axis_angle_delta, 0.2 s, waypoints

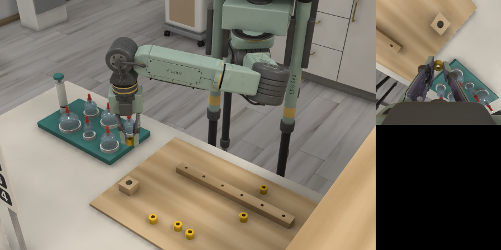R 648 -247 119, 0 1 -100, 34 -94 -1, 19. Camera 1576 190 883, -78 -23 -58, -28 96 0

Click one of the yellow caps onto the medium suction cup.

position: -2.7 -4.9 1.2; rotation: -0.98 -0.14 0.11 0.3; gripper: 0.0
